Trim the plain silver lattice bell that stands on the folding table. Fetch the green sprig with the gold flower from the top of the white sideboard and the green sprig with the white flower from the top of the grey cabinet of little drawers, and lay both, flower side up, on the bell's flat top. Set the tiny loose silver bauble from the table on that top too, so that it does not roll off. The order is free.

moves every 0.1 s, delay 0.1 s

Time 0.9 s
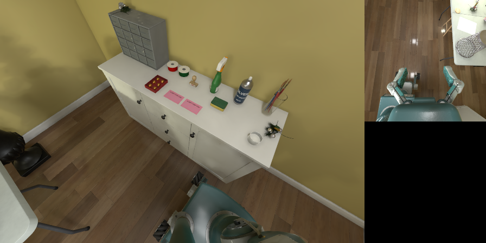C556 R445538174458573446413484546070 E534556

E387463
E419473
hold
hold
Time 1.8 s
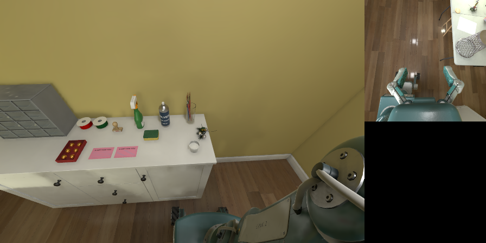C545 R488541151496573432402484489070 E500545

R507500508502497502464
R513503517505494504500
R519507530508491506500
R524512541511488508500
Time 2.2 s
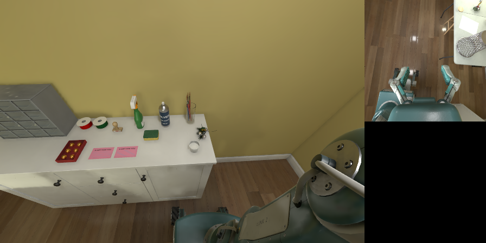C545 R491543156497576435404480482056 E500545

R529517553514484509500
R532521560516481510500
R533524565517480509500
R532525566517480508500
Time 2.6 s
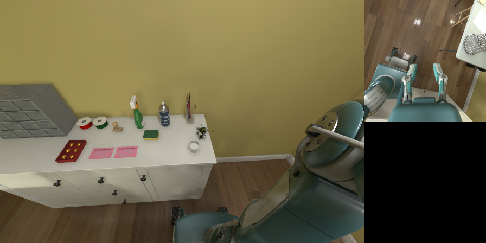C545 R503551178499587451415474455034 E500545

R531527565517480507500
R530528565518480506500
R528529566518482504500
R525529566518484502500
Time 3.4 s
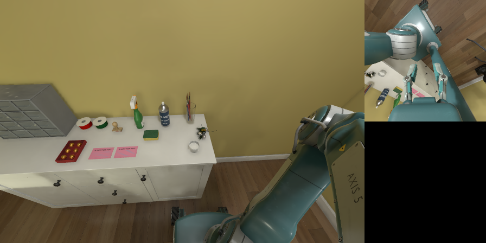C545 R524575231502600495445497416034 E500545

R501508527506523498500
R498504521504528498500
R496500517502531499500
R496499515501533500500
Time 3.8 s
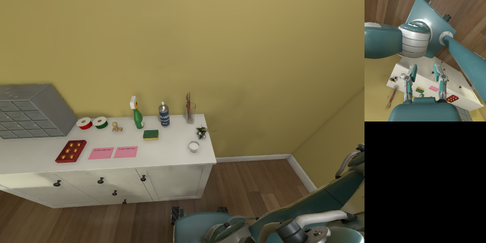C545 R524580245506600501419505442034 E500545

R498499515500533500500
R499498516500533500500
R500498516501532500500
R501499515501531500500
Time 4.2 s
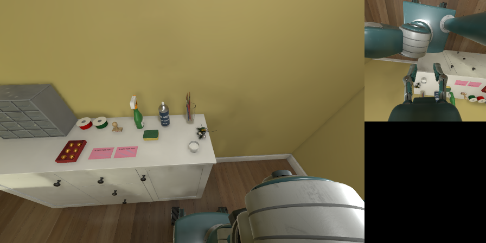C545 R524580252506600498401506486034 E500545

R496499516499530501500
R485500518497526504500
R477501520496523505500
R472502522495523506500
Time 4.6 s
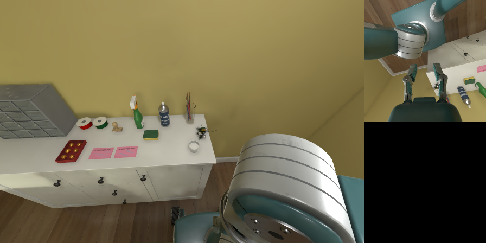C545 R520580259501600494404503527034 E500545

R464504532493524509500
R456508545492526512500
R455511556493527514500
R459513561494527515500
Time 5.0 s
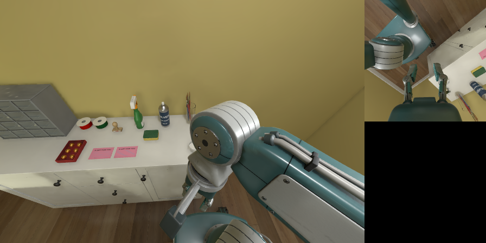C545 R504583275483598485421496561034 E500545

R467516565495528515500
R475519568495528514500
R483521570496528513500
R490523570497528511500
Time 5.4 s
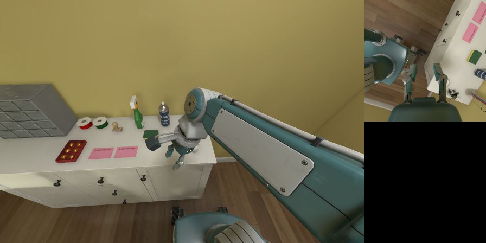C545 R491591304459590489453489588034 E500545

R499526569498528510500
R508528568499528509500
R516531565499529507500
R523533563498529506500
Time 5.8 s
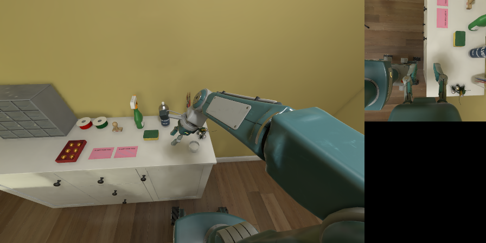C545 R492603334445584506494489599034 E500545

R530535558498528505500
R535537554498528504500
R540539548498528502500
R545540543498528501500
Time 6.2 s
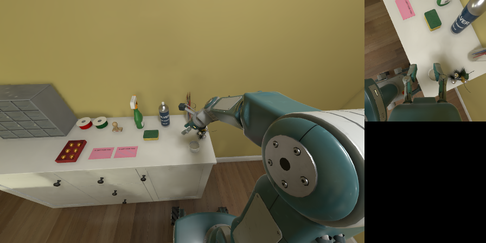C545 R506619358446581525536495593034 E500545

R549541537498528501500
R551541531497527500500
R547538522497523499500
R540533515497519498500
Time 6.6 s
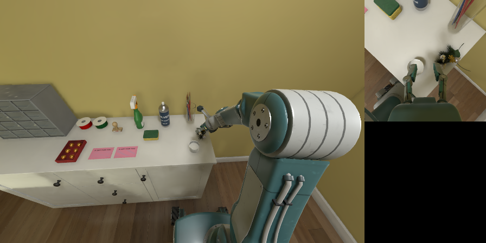C545 R527638373459582540570500572034 E500545

R530524509498515498500
R521515505499510499500
R510507502500505500500
R503501500
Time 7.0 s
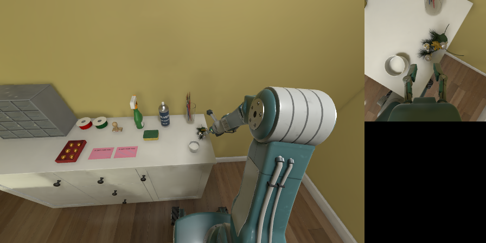C545 R539648377468584545582501557034 E500545

R500498499500500499500
hold
hold
hold
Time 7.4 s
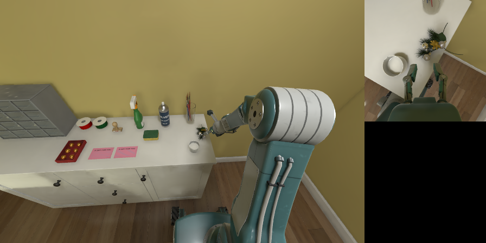C545 R539648377469584545582500557034 E500545

hold
hold
R500497498
hold
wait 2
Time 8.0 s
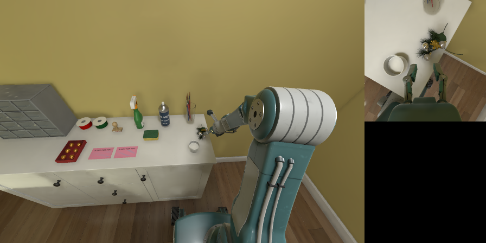C545 R539647377469584545582500557034 E500545

R499505503
R498512507500501500500
R496521510
R496527511
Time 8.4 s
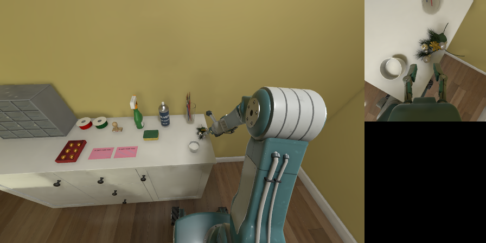C545 R538651379469584545583500556034 E500545

R496527508
R497524504
R498518502501501500500
R499513502
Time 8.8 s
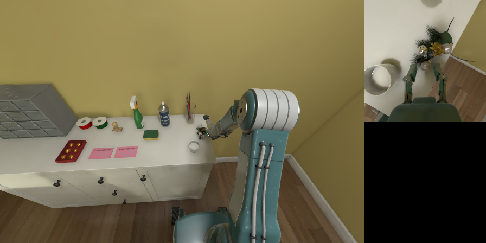C545 R537663382470584545583500556034 E500545

R500506500
hold
hold
R501498500500500500484
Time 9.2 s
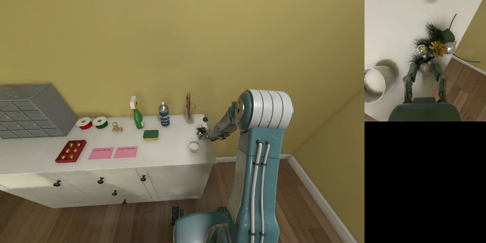C545 R536666383470584545583500555034 E500545

hold
R500498499
hold
hold
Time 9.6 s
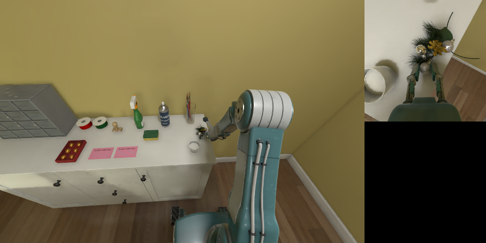C545 R536666383470584545583500555022 E500545

R501498499500500500494
hold
hold
hold
R500491498500500501500
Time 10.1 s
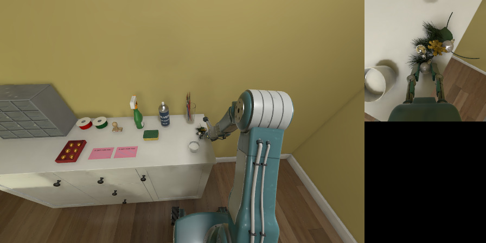C545 R536666383470584545583500555022 E500545

R499482495501499501500
R499470490501499501500
R500460485
R501450480
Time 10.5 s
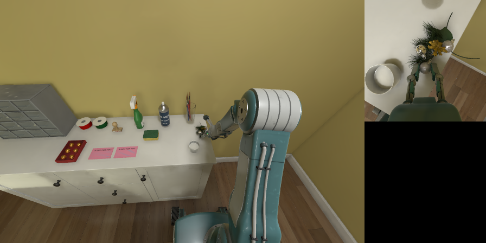C545 R536659381469583546583500556022 E500545

R500443475500499501500
R500441470
R499442468
R492443472500497500500
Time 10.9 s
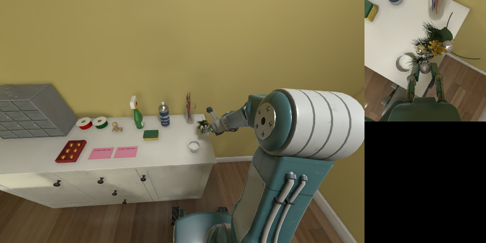C545 R536636371468583546582501557022 E500545

R482444481500494500500
R469448497499490500500
R458454511499487500500
R451461519500486501500
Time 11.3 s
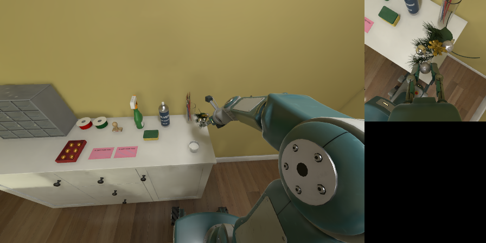C545 R528613364464583543578500563022 E500545

R448465521501486501500
R445468519501485501500
R444470516501486501500
R448473512500487501500
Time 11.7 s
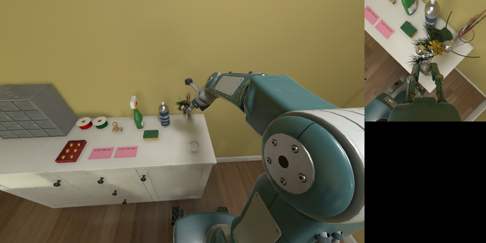C545 R506598372456583535563500578022 E500545

R454476507500489500500
R466482503501492500500
R478488501501495501500
R490493500500497501500
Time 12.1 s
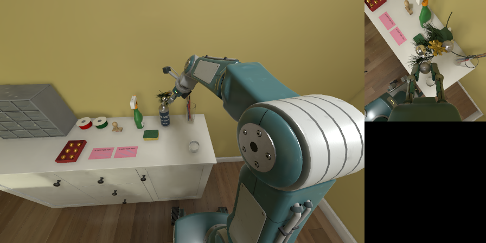C545 R487588376452583528550500587022 E500545

hold
R501498499
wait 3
R502499499
hold
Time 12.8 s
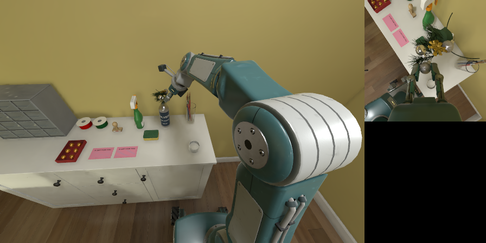C545 R484587376450583526547500588022 E500545

hold
hold
B498502503
B493506511
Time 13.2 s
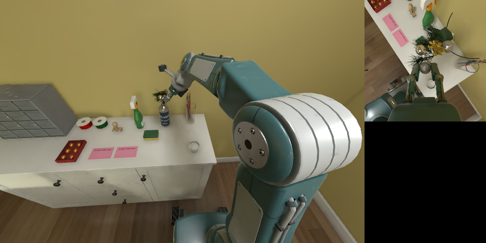C545 R484587376450583526547500588022 E500545

B485512522
B477520533
B470526544
B463531554
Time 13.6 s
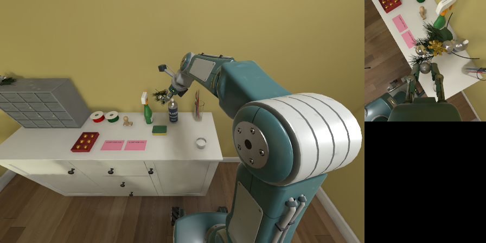C545 R483587376450582526547501588022 E500545

B457534563
B452537570
B449538574
B447540577
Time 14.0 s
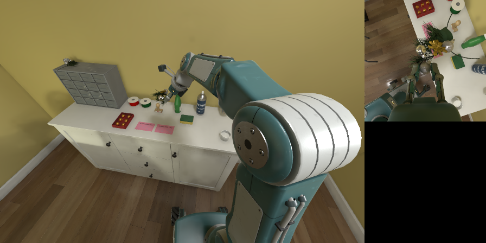C545 R484587376450583526547500588022 E500545

B446541579
B446541579
B448539576
B451537572
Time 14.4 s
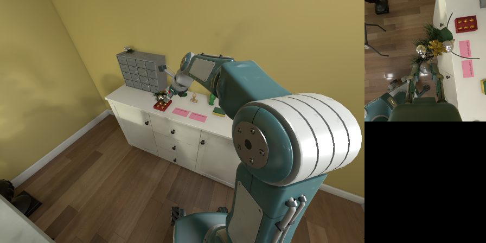C545 R484587376451583526547500588022 E500545

B456535566
B461531558
B467526549
B474521539
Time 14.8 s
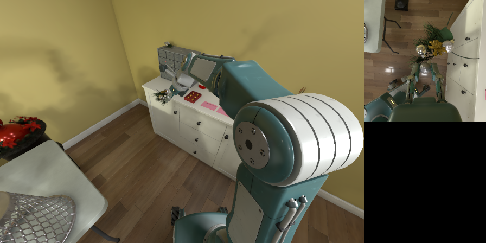C545 R485587376451583527548500588022 E500545

R503498499 B482516528
B490509516
B497503507
B501502509
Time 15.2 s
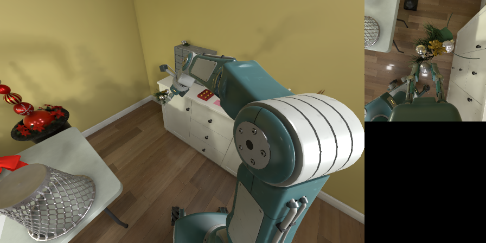C545 R485587376450583527548500588022 E500545

B503505519
B503509531
B503513542
B503515553
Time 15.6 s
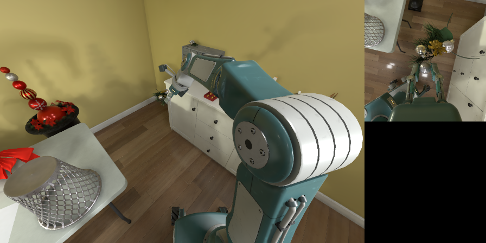C545 R484587376450582526547501588022 E500545

B504517562
B504518569
B504519573
B504520577
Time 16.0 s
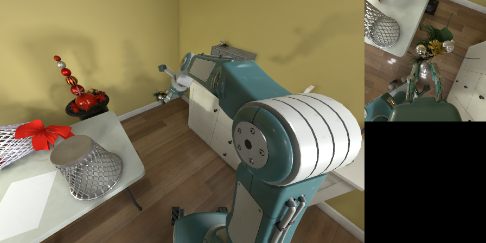C545 R484587376450583526547500588022 E500545

B505520579
B505520578
B505520576
B504519572
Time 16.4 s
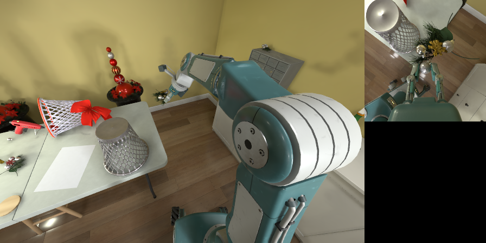C545 R484587376450583526547500588022 E500545

B504518566
B503515558
B503513549
B503510539
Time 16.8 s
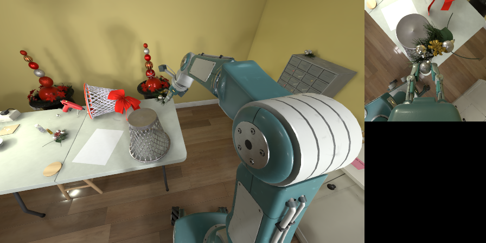C545 R484587376450583526547500588022 E500545

B502507529
B501504517
hold
hold
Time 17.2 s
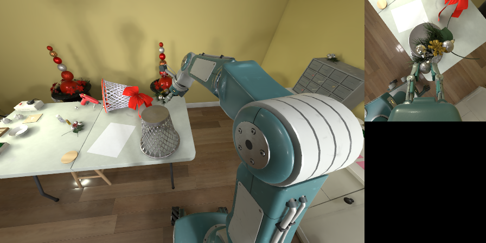C545 R485587376450583527547500588022 E500545

hold
hold
hold
R499506501
